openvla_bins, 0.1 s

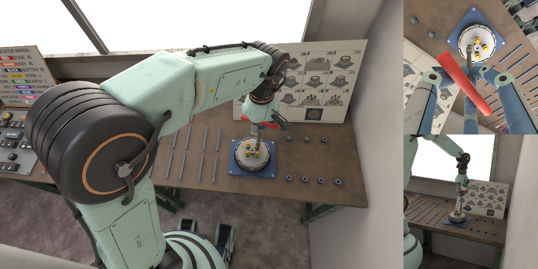R 171 -24 656, 18 47 87, -98 15 12, 5, tips 0 -12 146, 8 4 147, -9 4 147. Base. Camera 810, -18 -47 -87

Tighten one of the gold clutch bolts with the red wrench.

128 128 128 128 128 128 0 128 128 128 128 128 128 128 128 128 128 128 128
